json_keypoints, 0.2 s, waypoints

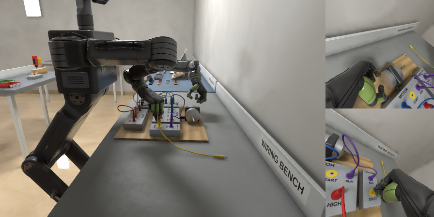R 327 -57 75, 11 -11 -99, 85 -50 16, 0, tips 15 41 124, 24 47 125, 6 47 125, -10 41 60, -21 40 54. L 501 169 84, -50 -56 -66, -87 33 38, 14, tips 17 -27 107, 17 -68 108, 6 -44 74, -10 -40 66, -21 -39 60. Base. Camera 405 -878 407, -6 94 -33, 100 7 0
{"right": {"points": [312.9, -43.8, 193.7, 318.1, -52.3, 73.7, 335.2, -62.3, 76.8], "thumb": [14.9, 41.4, 124.4], "index": [24.2, 46.6, 124.5], "middle": [6.1, 47.3, 125.5], "ring": [-9.6, 41.1, 59.8], "little": [-21.5, 40.1, 54.2]}, "left": {"points": [561.2, 236.0, 163.7, 486.5, 174.9, 90.4, 515.9, 163.8, 77.5], "thumb": [17.0, -26.6, 106.7], "index": [17.2, -67.5, 107.7], "middle": [6.3, -43.6, 73.9], "ring": [-9.8, -40.1, 66.1], "little": [-21.3, -38.9, 59.7]}, "base": [0.0, 0.0, 0.000]}

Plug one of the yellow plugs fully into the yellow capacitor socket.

{"right": {"points": [311.6, -43.0, 191.3, 316.6, -51.6, 71.3, 333.7, -61.6, 74.4], "thumb": [15.0, 46.7, 122.8], "index": [22.4, 44.0, 124.0], "middle": [5.6, 45.1, 124.1], "ring": [-10.1, 41.7, 59.1], "little": [-21.2, 40.1, 54.0]}, "left": {"points": [561.3, 236.1, 163.7, 486.4, 175.2, 90.4, 516.2, 164.0, 77.4], "thumb": [16.9, -26.5, 106.7], "index": [17.1, -67.4, 107.7], "middle": [6.3, -43.7, 74.1], "little": [-20.7, -39.0, 59.3]}, "base": [-0.2, 0.1, 0.000]}
